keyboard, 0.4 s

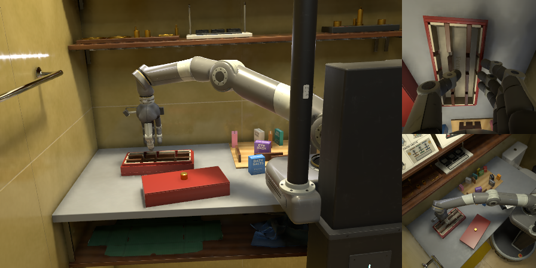R -231 498 1458, 1 100 6, -2 -6 100, 37, tips 0 -30 179, 30 35 183, 0 30 182, -30 35 183. Camera 606, -1 31 95, 100 4 0

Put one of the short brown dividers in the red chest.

> z115 thumb 0 -37 -7 index 0 55 -25 middle 0 39 -7 ring 0 55 -24
